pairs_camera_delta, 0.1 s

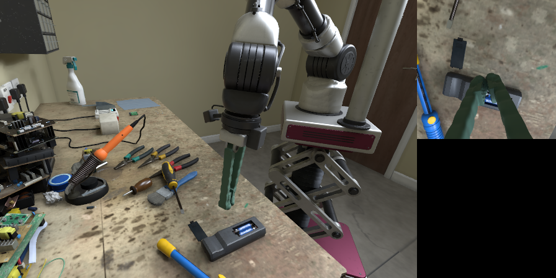R 39 126 434, -11 92 38, 56 -26 78, 0. Camera 1127, 5 -91 -41

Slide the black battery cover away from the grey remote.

position x=-9 y=+4 z=+6 rotation rx=+0.0 ry=+14.4 rz=+3.9
